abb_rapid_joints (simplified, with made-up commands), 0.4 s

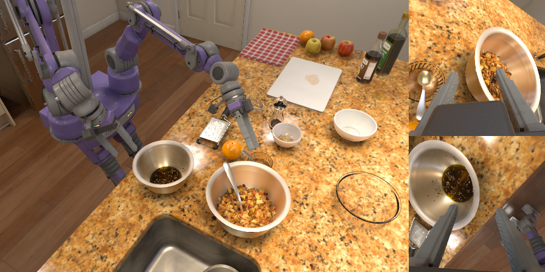R joints 29 -9 90 23 73 -153, 383 -309 1063, 31 18 -93, -81 -47 -36, 56. L joints -17 32 88 23 33 18, 715 -105 1069, 66 -45 -60, 3 -79 61, 55. Torso joints 283. Camera 909 -737 1755, -35 61 -71, 87 49 -1
T_ROB_R: MoveAbsJ [28.9,-9.0,90.3,22.8,72.8,-153.2], v10, fine, tool0;
T_ROB_R: g_MoveTo 56.0;
T_ROB_L: MoveAbsJ [-17.0,32.4,88.2,22.8,33.2,18.5], v10, fine, tool0;
T_ROB_L: g_MoveTo 55.1;
Set_torso [282.7];

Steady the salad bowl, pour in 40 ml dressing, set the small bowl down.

T_ROB_R: MoveAbsJ [28.4,-8.6,91.2,22.6,72.6,-152.6], v10, fine, tool0;
T_ROB_L: MoveAbsJ [-17.1,33.2,88.0,22.4,33.2,18.8], v10, fine, tool0;
